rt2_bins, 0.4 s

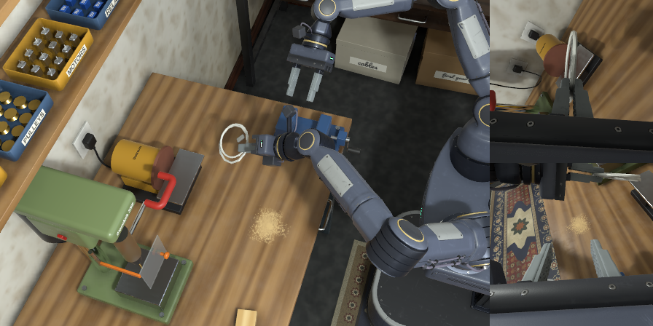R 561 -30 292, 5 82 -58, 95 -21 -22, 51. L 657 146 249, 85 -6 -53, -50 -45 -74, 5. Camera 312 827 1444, 24 -46 -86, -94 -33 -8

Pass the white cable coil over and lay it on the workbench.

0 156 151 108 131 131 123 162 110 123 118 156 128 78 255
